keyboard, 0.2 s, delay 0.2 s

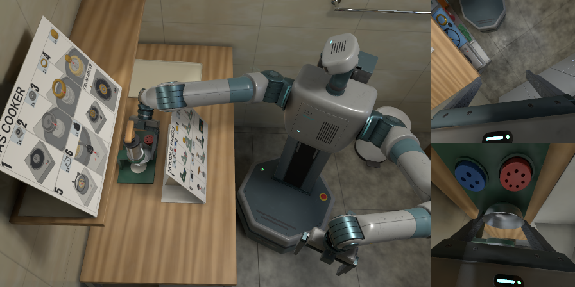R -286 1445 873, -15 71 -69, 98 0 -21, 107. L 361 1158 327, 0 100 0, 89 0 -45, 128. Base. Camera 1505, 3 84 54, 100 -4 0

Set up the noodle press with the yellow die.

R> z14
